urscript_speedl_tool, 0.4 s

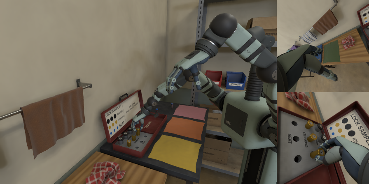R -14 548 924, -3 100 -1, -97 -3 -24, 18, tips 13 22 104, 20 53 105, 6 52 105, -8 36 47. L 140 145 487, 0 100 0, 99 0 16, 81, tips 13 10 103, 18 -89 104, 3 -89 105, -11 -90 102. Base. Camera 616, -1 30 95, 100 2 0

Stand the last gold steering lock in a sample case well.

speedl(in_tool([0.002, -0.002, 0.006, 0.00, 0.00, 0.00]), a=5) # right
rq_move(246) # right
set_thumb([0.000, 0.000, 0.000]) # right
set_index([0.000, 0.000, 0.000]) # right
set_middle([0.000, 0.000, 0.000]) # right
set_ring([0.000, 0.000, 0.000]) # right
speedl(in_tool([0.000, 0.000, 0.000, 0.00, 0.00, 0.00]), a=5) # left
rq_move(0) # left
set_thumb([0.000, 0.000, 0.000]) # left
set_index([0.000, 0.000, 0.000]) # left
set_middle([0.000, 0.000, 0.000]) # left
set_ring([0.000, 0.000, 0.000]) # left
set_base([0.000, 0.000, 0.000])
